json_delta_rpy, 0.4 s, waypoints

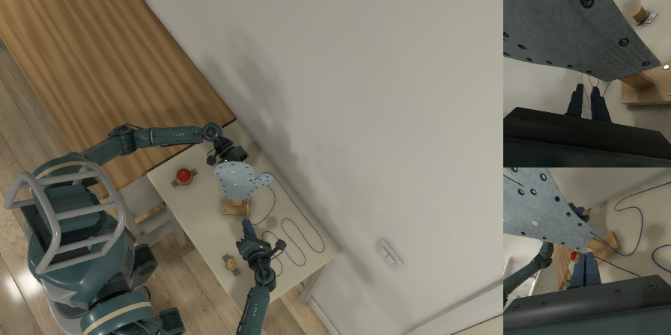R 495 -61 110, 18 94 -29, 62 -34 -71, 2. L 567 57 115, 20 -93 -31, -36 22 -90, 15. Base. Camera 205 -553 1754, 22 36 -91, 89 -45 3

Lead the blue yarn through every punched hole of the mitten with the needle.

{"right": {"position": {"x": 8.0, "y": 13.1, "z": 9.7}, "rotation": {"roll": -0.1, "pitch": -0.5, "yaw": -0.1}, "grip": 0.00}, "left": {"position": {"x": -4.7, "y": -3.4, "z": 2.4}, "rotation": {"roll": 0.0, "pitch": 0.0, "yaw": 0.1}}, "base": {"forward": -0.1, "left": -0.1, "turn_left": 0.0}}
